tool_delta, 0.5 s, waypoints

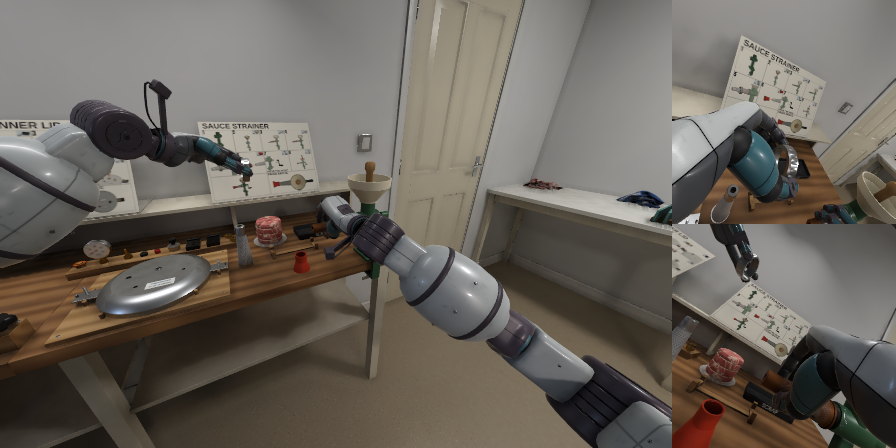R -35 270 623, -31 66 68, -29 -75 60, 24, tips 22 35 153, 29 78 154, 5 80 154. L -244 96 602, 78 51 37, 42 0 -91, 52, tips 21 -20 153, 30 -93 155, 6 -93 154. Base. Head -4 23. Camera 1265, 0 39 92, 100 0 0

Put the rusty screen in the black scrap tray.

R556501498500500500485t503525493i500483494m501491496 L500500500500500500485t502489499i500508499m500504499 B500500500
